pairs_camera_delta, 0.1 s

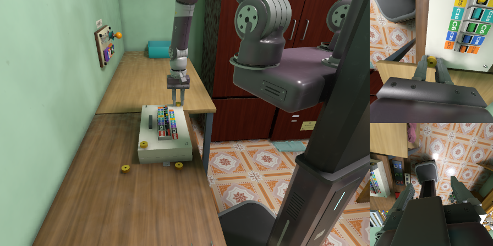R 334 -415 954, -2 86 52, 89 -22 40, 94. L -30 -94 978, -2 86 51, -100 2 -6, 24. Base. Camera 502, 2 -86 -52

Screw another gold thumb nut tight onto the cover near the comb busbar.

R: position x=+0 y=+0 z=+0 rotation rx=+0.0 ry=+0.0 rz=+0.1 | L: position x=+0 y=+0 z=+0 rotation rx=-0.3 ry=+22.9 rz=+13.3 grip=-24 | base forward=+0 left=+0 turn_left=+0.0
